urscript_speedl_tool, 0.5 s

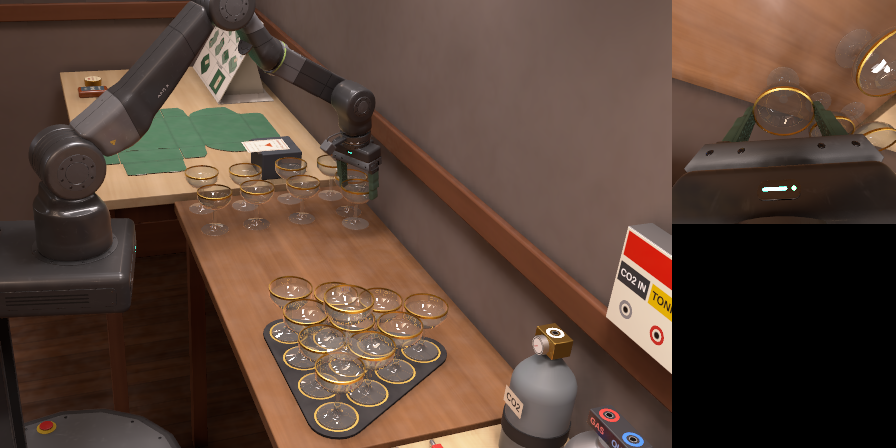R 99 788 1745, 11 99 13, -74 0 67, 81. Base. Camera 908, 3 45 89, 100 -6 0

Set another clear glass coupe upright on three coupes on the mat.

speedl(in_tool([0.116, -0.158, -0.104, 0.00, 0.00, 0.00]), a=5)
rq_move(76)
set_base([0.000, 0.000, 0.000])
